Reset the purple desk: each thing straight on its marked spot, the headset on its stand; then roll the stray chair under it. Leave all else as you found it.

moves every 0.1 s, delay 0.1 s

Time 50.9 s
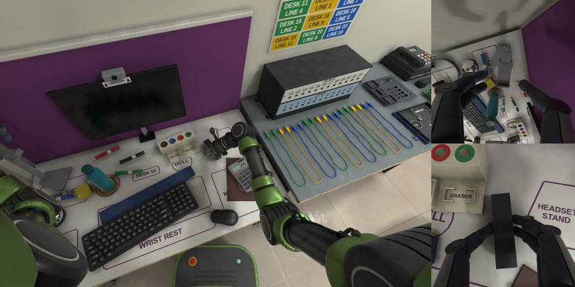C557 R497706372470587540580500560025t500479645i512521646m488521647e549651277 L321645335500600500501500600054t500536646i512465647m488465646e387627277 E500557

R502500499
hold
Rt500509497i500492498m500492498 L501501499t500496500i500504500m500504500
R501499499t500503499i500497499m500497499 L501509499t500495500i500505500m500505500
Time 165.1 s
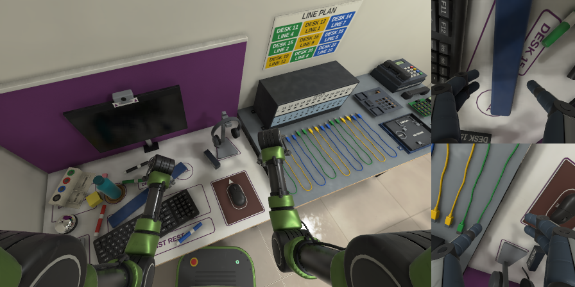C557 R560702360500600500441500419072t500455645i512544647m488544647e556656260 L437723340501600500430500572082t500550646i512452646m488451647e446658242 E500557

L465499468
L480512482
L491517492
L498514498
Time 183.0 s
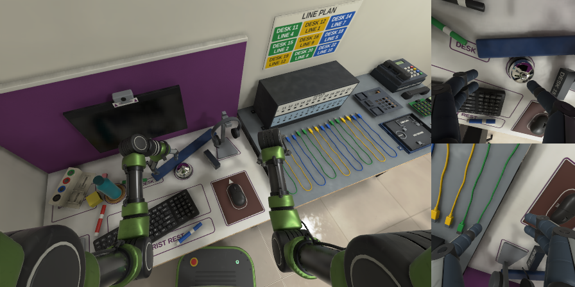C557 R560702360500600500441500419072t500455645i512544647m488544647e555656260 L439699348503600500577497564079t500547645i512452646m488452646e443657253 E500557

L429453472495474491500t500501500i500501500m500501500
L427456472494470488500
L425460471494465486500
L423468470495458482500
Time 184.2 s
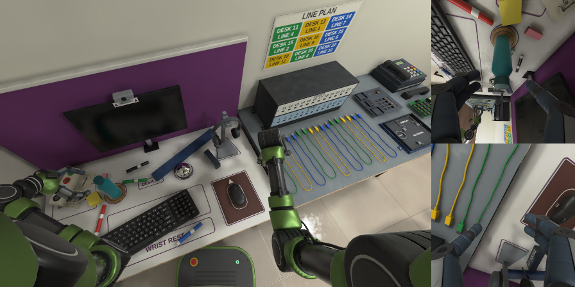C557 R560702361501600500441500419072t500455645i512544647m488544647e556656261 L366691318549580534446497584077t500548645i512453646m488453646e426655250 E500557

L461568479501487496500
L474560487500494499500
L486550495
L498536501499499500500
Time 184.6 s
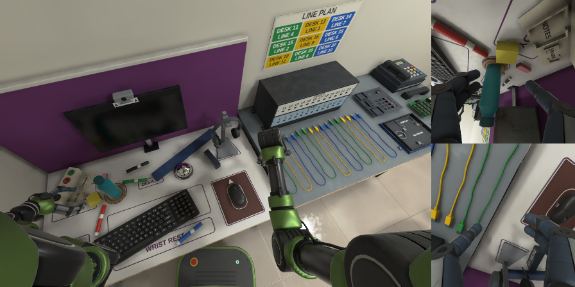C557 R560702361501600500441500419072t500455645i512544647m488544647e556656261 L354711312549576543434499575077t500548645i512453646m488453646e420654250 E500557

L505524504
L507513504
hold
hold
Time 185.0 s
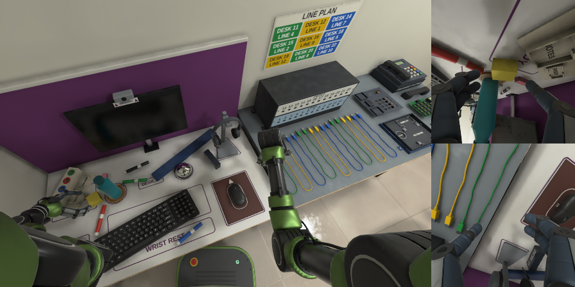C557 R560702361501600500441500419072t500455645i512544647m488544647e556656261 L354722313549576543434500575077t500548645i512453646m488453646e417653251 E500557

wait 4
L501498500
hold
hold
L501499499
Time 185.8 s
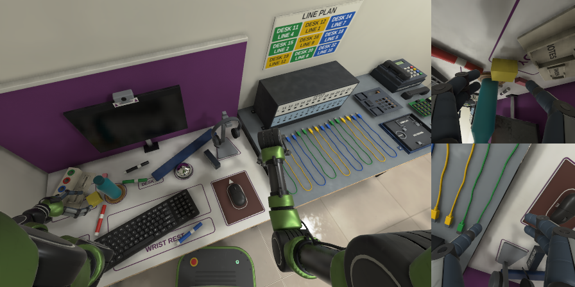C557 R560702361501600500441500419072t500455645i512544647m488544647e556656261 L354722314548576543433500575077t500548645i512453646m488453646e417653252 E500557

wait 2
L507508504t500494500i500505500m500505500
L513517510
L516523512t500494500i500505500m500505500
L514520511t500495500i500505500m500505500
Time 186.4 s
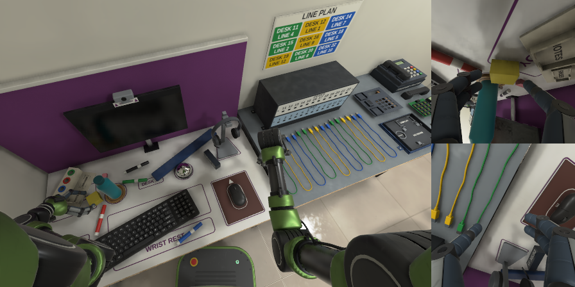C557 R560702361501600500441500419072t500455645i512544647m488544647e556656261 L357726316548576543434500575069t500543645i512457646m488457646e418653252 E500557

L509513506t500495500i500505500m500505500
Lt500495500i500505500m500505500
Lt500495500i500505500m500505500
Lt500495500i500505500m500505500
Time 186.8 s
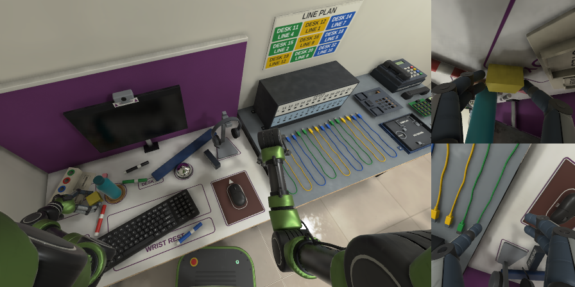C557 R560702361501600500441500419072t500455645i512544647m488544647e556656261 L359730318548576543434500575056t500536645i512463646m488463646e418653253 E500557

Lt500495500i500505500m500505500
Lt500495500i500505500m500505500
Lt500495500i500505500m500505500
Lt500498500i500501500m500501500
Lt500493499i500505499m500505499
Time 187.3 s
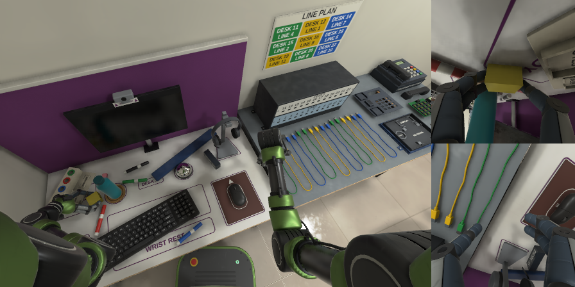C557 R560702361501600500441500419072t500455645i512544647m488544647e556656261 L359730318548576543433500575048t500533646i512467647m488467647e418653253 E500557

L501497499500501501500t500488497i500508498m500509498
L500487499499506503500t500487497i500510498m500510498
L499477498497513505500t500486497i500511498m500511498
L495471492493526510500t500487497
L492473486490539515500
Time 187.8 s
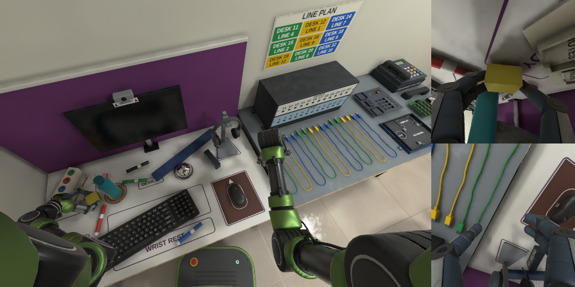C557 R560702361501600500441500419072t500455645i512544647m488544647e556656261 L359727318549578539438499579046t500531645i512468646m488468646e419653253 E500557

L487479479488549518500
L485486476488554518500
L483492474488555516500
L483496474488556514500
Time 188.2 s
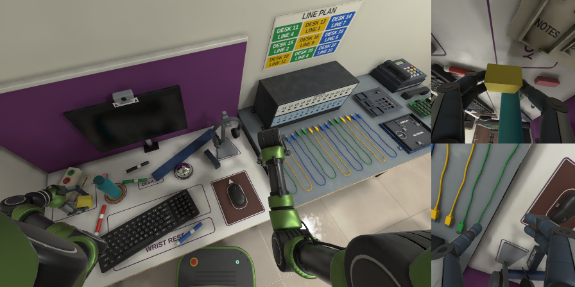C557 R560702361501600500441500419072t500455645i512544647m488544647e556656261 L355720311543590503485503599046t500531645i512468646m488468646e411650258 E500557

L483499474487556513500
L483500475487556512500
L483501476487556511500
L484502476487557509500
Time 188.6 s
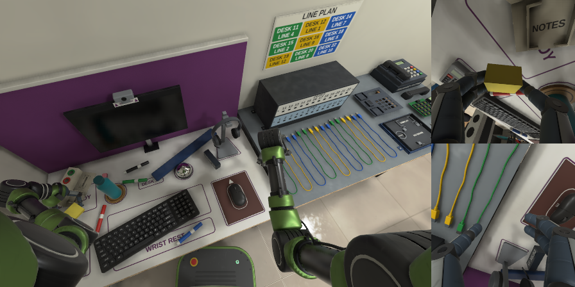C557 R560702360501600500441500419072t500455645i512544647m488544647e556656260 L349720301517593468548521585046t500531645i512468646m488468646e406645264 E500557

L483503476487557508500
L484503476486557506500
L484503476485557505500
L485503476484557504500
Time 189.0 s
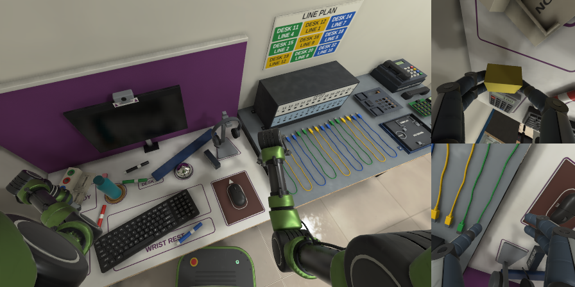C557 R560702360501600500441500419072t500455645i512544647m488544647e556656260 L341721292475586455589538525046t500531645i512468646m488468646e410647266 E500557

L486502475484556503500
L487502475483556501500
L489500474482556500500
L490499474481556499500
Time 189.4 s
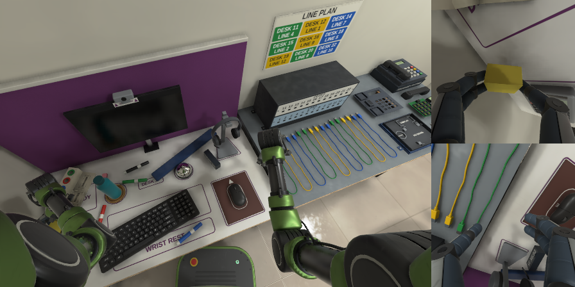C557 R560702360501600500441500419072t500455645i512544647m488544647e556656260 L335722284448578464585540465046t500531645i512468646m488468646e418651262 E500557

L493498473480556498500
L494498473479555497500
L497501475479551497500
L498505479480546497500
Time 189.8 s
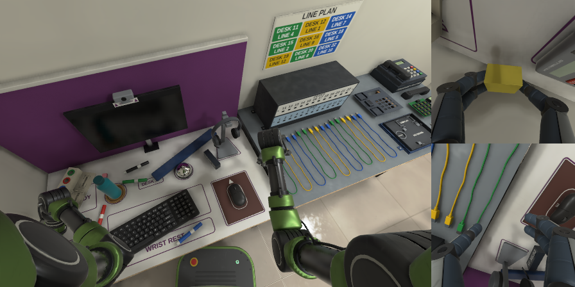C557 R560702361501600500441500419072t500455645i512544647m488544647e556656261 L331722275434574490536520409046t500531645i512468646m488468646e434657250 E500557

L499512484484536497500
L500518490488526498500
L501520495493515499500
L501518498
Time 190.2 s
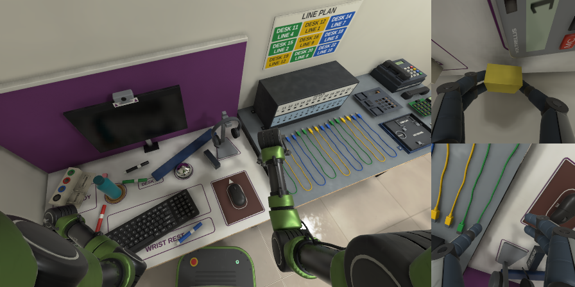C557 R560702361501600500441500419072t500455645i512544647m488544647e556656261 L331726271435576504496502400046t500531645i512468646m488468646e440658246 E500557

L500512499
L500505499
hold
hold
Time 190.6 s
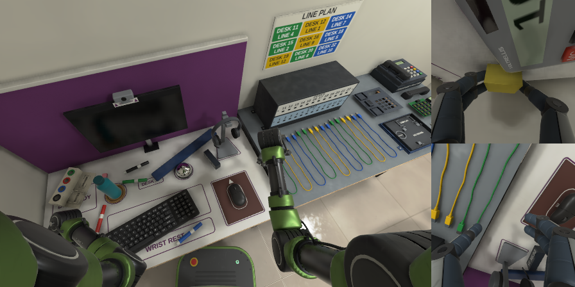C557 R560702361501600500441500419072t500455645i512544647m488544647e556656261 L331730271436576505492500400046t500531645i512468646m488468646e439658246 E500557

Rt500509500i500492500m500492500 Lt500494499i500506499m500506499
Rt500512500i500488500m500488500 L501498500t500501500i500501500m500501500
Rt500512500i500488500m500488500 Lt500501500i500498500m500498500
Rt500502500i500498500m500498500 L502496500t500502500i500497500m500497500
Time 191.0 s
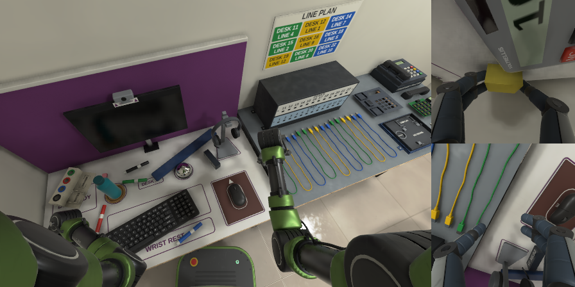C557 R560702361501600500441500419052t500465645i512535647m488534647e556656261 L331730271436576505492500400049t500533645i512467647m488467647e439658246 E500557

Rt500508499i500494499m500494499 L507491499t500503500i500496500m500496500
Rt500502500i500498500m500498500 L514483499501499500500t500509500i500492500m500492500
Rt500508499i500493499m500494499 L524470503508493502500t500513500i500489500m500489500
Rt500499500i500498500m500499500 L532459509517485503500
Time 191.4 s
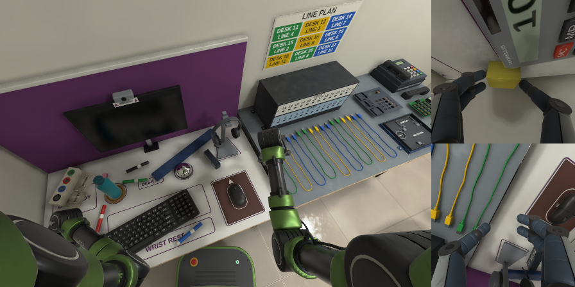C557 R560702361501600500441500419045t500470645i512531647m488531646e556656261 L334727271436576505493500400060t500539645i512461647m488461647e442658245 E500557

L535455520528475503500
L535457528535467502500
L535464532538461499500
L537470533539458496500
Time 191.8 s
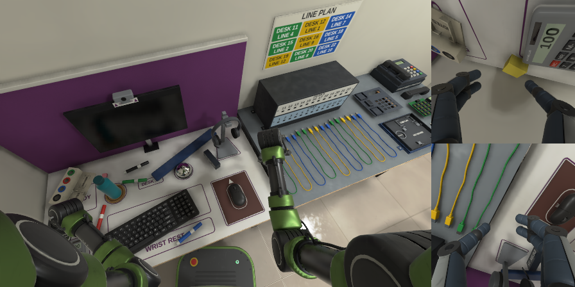C557 R560702361501600500441500419044t500469645i512529646m488530646e555656261 L346710280430571508528538412075t500547645i512455646m488454647e450658240 E500557

L543477530537457491500
R500499499501501501500 L550482527535456488500
R501499498504507502500 L559487524532455484500
R501499498509516504500 L566490523529455481500
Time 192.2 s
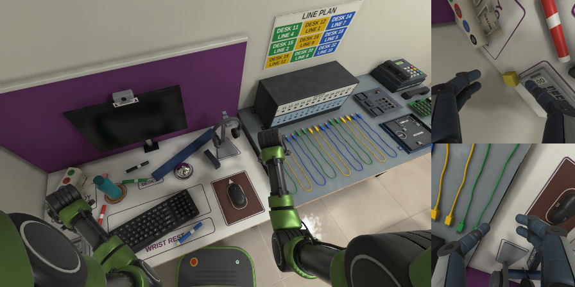C557 R560702361500600501441500420044t500469645i512529646m488530646e556656261 L360704288433575505564560452075t500547645i512454646m488454647e451658238 E500557

R501500497515526505500 L571493524524458479500
R500500497519532506500 L574496525519461478500
R499500497520532504500 L574497528514466479500
R499499498517527503500 L574498530510470480500
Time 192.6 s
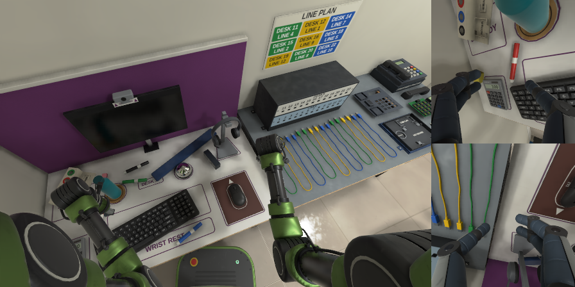C557 R560702360497598521416510446044t500469645i512529646m488530646e556657254 L388702298454589497588546512075t500547645i512454646m488454647e454657234 E500557

R499499499511518501500 L574498532506475482500
L573498534504478483500
R500500500502503500500 L571497536502482485500
L568497536500485488500
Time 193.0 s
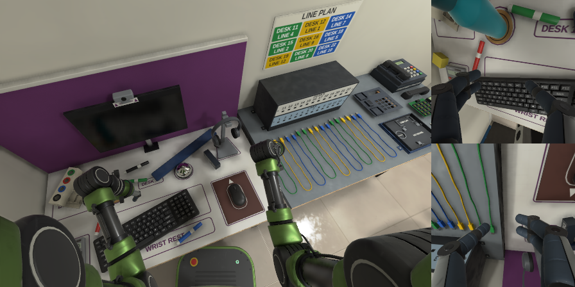C557 R560702361501595531409513461044t500469645i512529646m488530646e556658251 L410701308471596493589529536075t500547645i512454646m488454647e453657232 E500557

L560497533500491492500
L549498526
L531499516
hold
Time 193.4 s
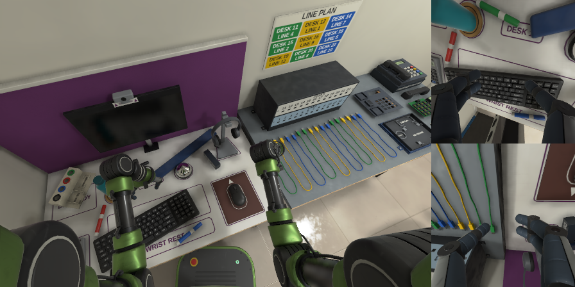C557 R560702361501595531409514461044t500469645i512529646m488530646e556658251 L430700319480598490586522545075t500547645i512454646m488454647e449658234 E500557

L504500502
hold
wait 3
L500500499
L499500499
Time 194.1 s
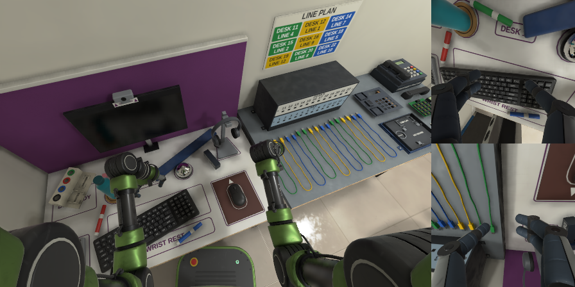C557 R560702361501595531409513461044t500469645i512529646m488530646e556658251 L432700320481598491587521545075t500547645i512454646m488454647e448658235 E500557

hold
hold
hold
B500501501
B500507507
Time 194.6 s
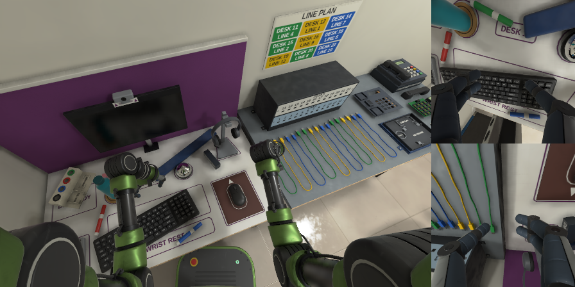C557 R560702361501595531409513461044t500469645i512529646m488530646e556658251 L432701320481598491587521545075t500547645i512454646m488454647e448658235 E500557

B499519518
B497533531
B496545542
B495554550
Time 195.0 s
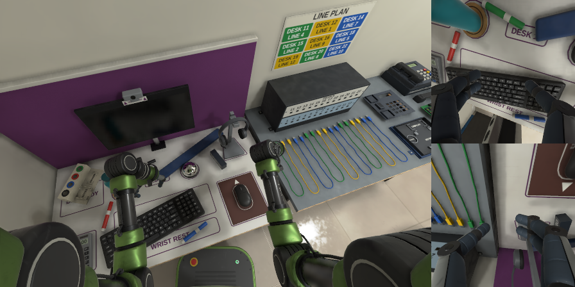C557 R558703360500595531409513461044t500469645i512529646m488530646e552658251 L430700320480598490586522545075t500547645i512454646m488454647e445658235 E500557

B494560556
B494562558
B494559557
B494553551
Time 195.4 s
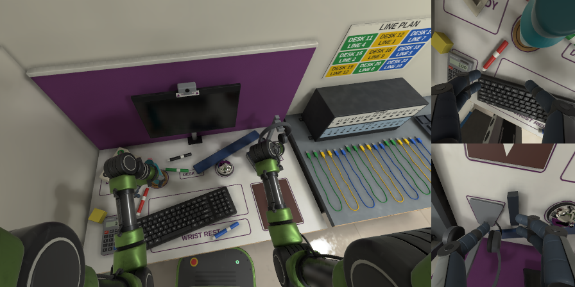C557 R560702360501595531409514461044t500469645i512529646m488530646e553658251 L432701320481598490587521545075t500547645i512454646m488454647e446658233 E500557

B495545544
B497535533
B499521521
hold
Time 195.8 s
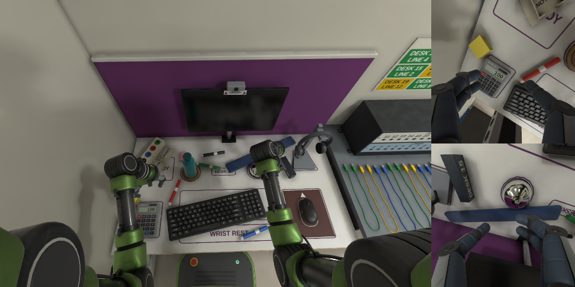C557 R561702361501595531409514461044t500469645i512529646m488530646e557658252 L433701320482598491587521545075t500547645i512454646m488454647e449658235 E500557

hold
hold
hold
R497498498
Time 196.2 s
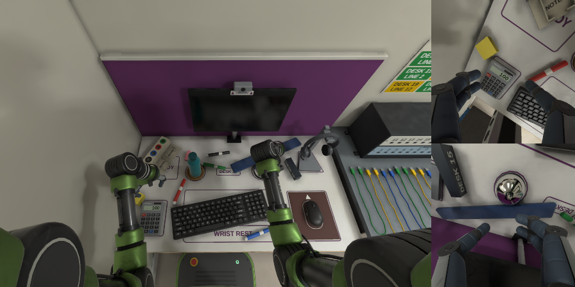C557 R560703361501595531409513461044t500469645i512529646m488530646e555658251 L432700320481598491587521545075t500547645i512454646m488454647e448658235 E500557

hold
hold
hold
hold
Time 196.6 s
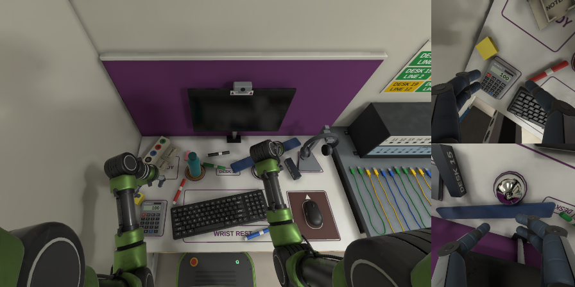C557 R560702361501595531409514461044t500469645i512529646m488530646e556658251 L432701320481598491587521545075t500547645i512454646m488454647e449658235 E500557

L499501515500507500500
L496505533500515500500
L495513556500529500500
L496522570500539500500
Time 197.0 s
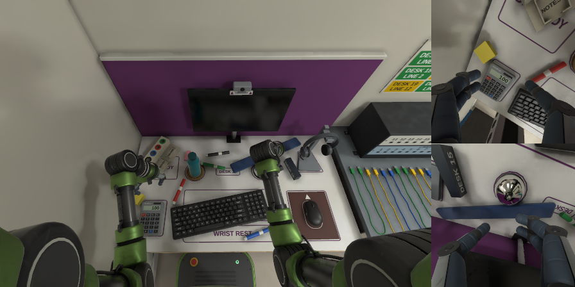C557 R559702361501595531409513461044t500469645i512529646m488530646e555658251 L431702327480598492591521536075t500547645i512454646m488454647e445658246 E500557

L497526578500546500500
L496525579500548499500
L489515577500546499500
L482505571500540499500
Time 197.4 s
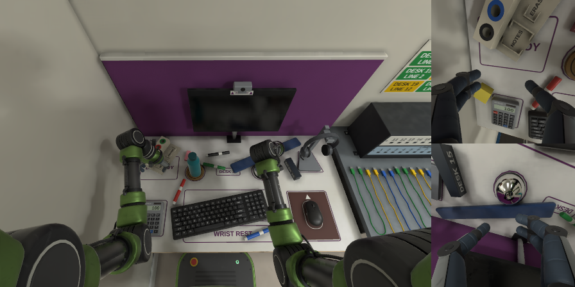C557 R560702360501595531409513461044t500469645i512529646m488530646e556658250 L429711354479598503596521484075t500547645i512454646m488454647e440652274 E500557

L479504555501527500500
L481510535
L487516517
L492517507
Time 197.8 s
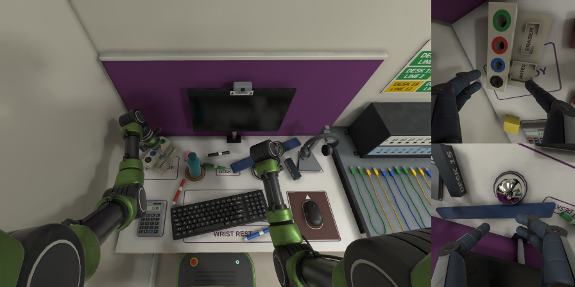C557 R560702360501595531409513461044t500469645i512529646m488530646e556658250 L423713371481598509588521456075t500547645i512454646m488454647e436644290 E500557

L497512502
hold
hold
hold
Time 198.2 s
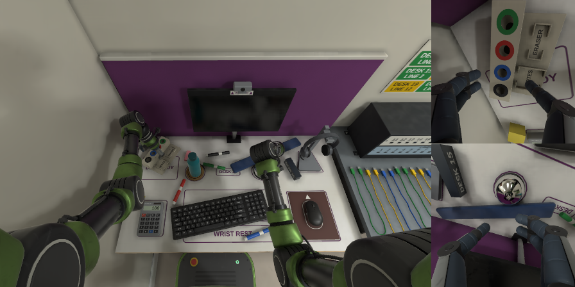C557 R560702360501595531409513461044t500469645i512529646m488530646e556658250 L421718374481598509587521456075t500547645i512454646m488454647e435642293 E500557

hold
hold
hold
L500498498
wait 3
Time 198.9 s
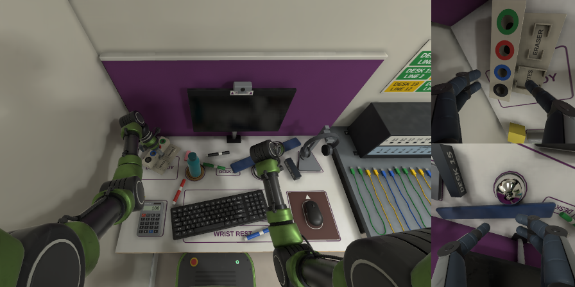C557 R560702360501595531409513461044t500469645i512529646m488530646e556658250 L421717373481598510587521456075t500547645i512454646m488454647e435642293 E500557

L498511500t500495500i500504500m500504500
L496522501i500505500m500505500
L494526502t500495500i500505500m500505500
L495521501500501500500t500495500i500505500m500505500
L497512500t500495500i500505500m500505500
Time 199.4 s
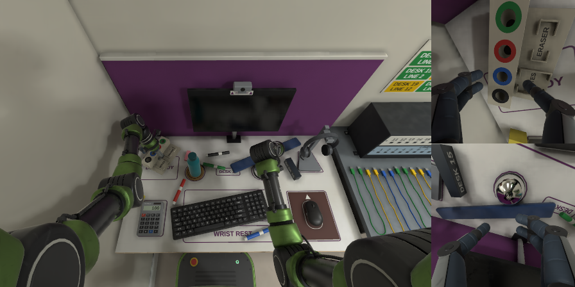C557 R560702360501595531409513461044t500469645i512529646m488530646e556658250 L420723374481598509587521456067t500542645i512458646m488458647e434640296 E500557

Lt500495500i500505500m500505500
Lt500495500i500505500m500505500
Lt500495500i500505500m500505500
Lt500495500i500505500m500505500
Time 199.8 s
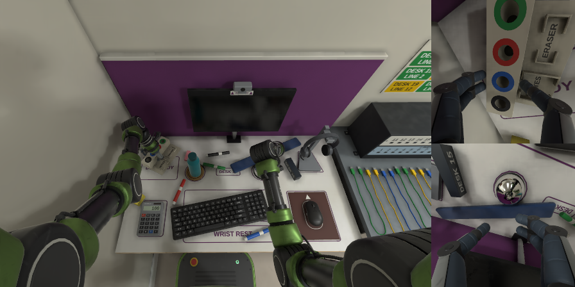C557 R560702360501595531409513461044t500469645i512529646m488530646e556658250 L419727374481598509587521456055t500536645i512464647m488464647e433639297 E500557

Lt500495500i500505500m500505500
Lt500500501i500505500m500505500
Lt500496499i500503499m500503499
Lt500486497i500510498m500509498
L500498499t500477493i500516496m500516496
L500488499501503501500t500474492i500518496m500518496
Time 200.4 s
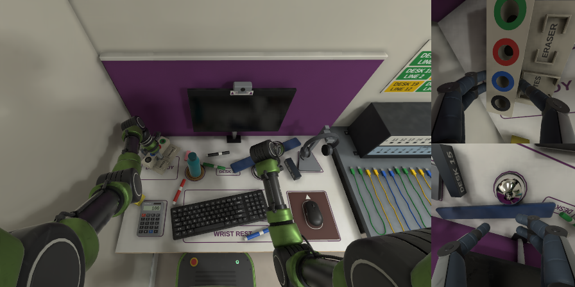C557 R560702360501595531409513461044t500469645i512529646m488530646e556658250 L419727374481598509587521456048t500533646i512468646m488469646e433639298 E500557

R500499499500498500500 L500478499502509502500i500519495
R500499499499491497500 L499475499505524504500i500519495m500519495
R501499499498480494500 L497478498508539506500i500519495
R501500499497467490500 L496483496509550509500
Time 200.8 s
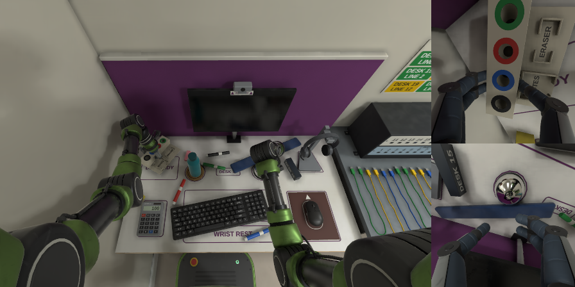C558 R560702360500595531410514458044t500469645i512529646m488530646e556658250 L419722374481597513582523447044t500530645i512469646m488470646e434641294 E500557

R501500499497457487500 L497483494509555510500
R500499499499452485500 L499478491508557511500
R501499499501452485500 L502469488507557512500
R501499499503459487500 L505459483505557513500
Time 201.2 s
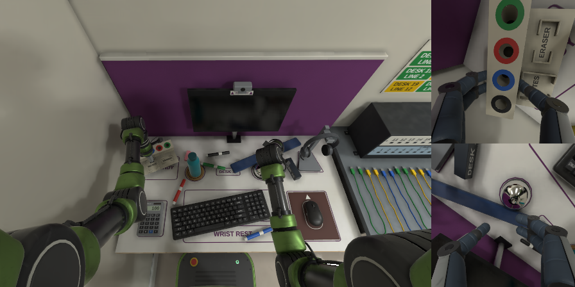C557 R559702360500596527447523419044t500469645i512529646m488530646e557658243 L417715373487592537524539411044t500531645i512470646m488470646e438649282 E500557

R502499500504469490500 L509451476504557514500
R501499499503482494500 L512444467502556514500
R501499499 L515441458501555514500
L518442450500552514500
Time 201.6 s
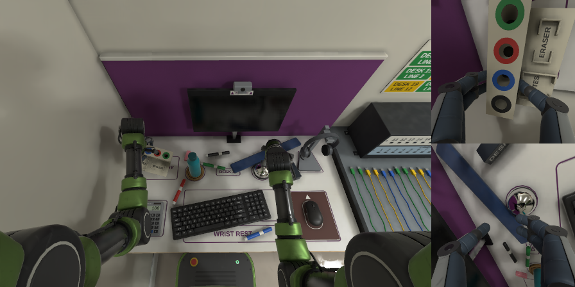C557 R559702361501595531480531407044t500469645i512529646m488530646e557658240 L421698365501589546457542420044t500531645i512470646m488470646e442654267 E500557

L520447446499549513500
L518458451498543512500
L515470462498535510500
L509483477498522506500
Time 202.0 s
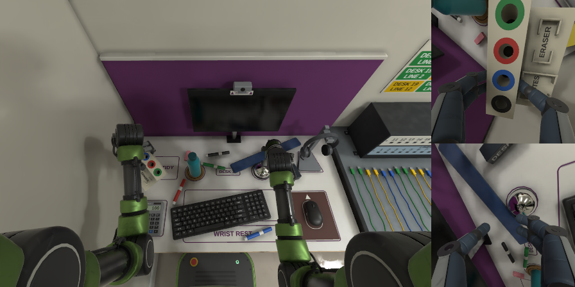C557 R560702361501595531481531407044t500469645i512529646m488530646e557658240 L426683350511590542418532452044t500531645i512470646m488470646e445657255 E500557

L504492490499511503500
hold
hold
hold
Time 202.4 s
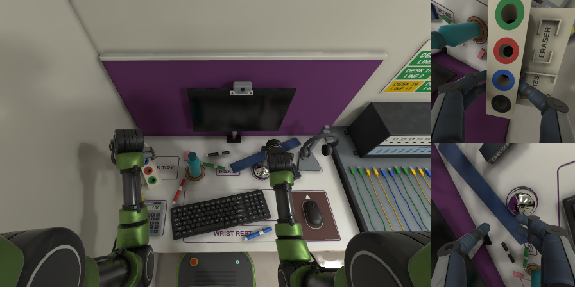C557 R560702361501595531481531407044t500469645i512529646m488530646e557658241 L429679344513592538409526469044t500531645i512470646m488470646e446658250 E500557

hold
hold
R500500498
hold
hold
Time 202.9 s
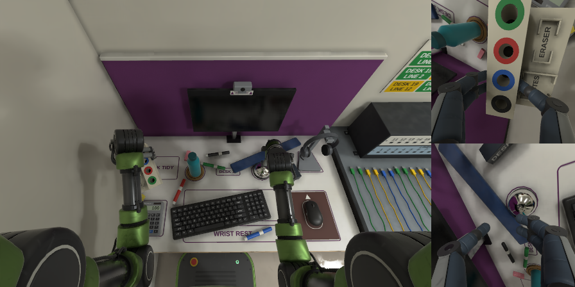C557 R560702361501595531481531407044t500469645i512529646m488530646e557658240 L429679344513592538409526469044t500531645i512470646m488470646e446658250 E500557

R500499499500499500500 B500496500
B500484501
B500468501
B500455502
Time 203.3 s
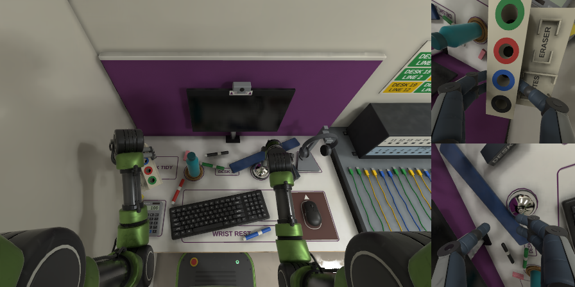C557 R561702361501595531482531407044t500469645i512529646m488530646e558658240 L430679344514591538409527469044t500531645i512470646m488470646e447658250 E500557

B501449501
B501452501
B500462501
B500480501
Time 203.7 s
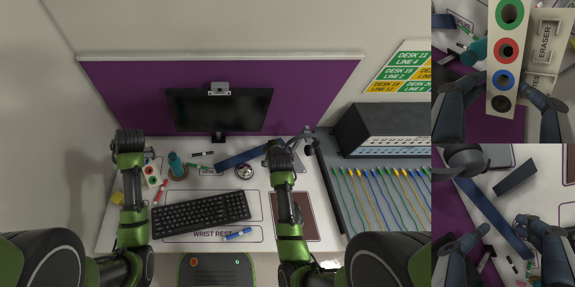C557 R558703361500595531481530407044t500469645i512529646m488530646e552658240 L428678344513592538409526469044t500531645i512470646m488470646e441658250 E500557

R492497498
R492497498
hold
L502498499
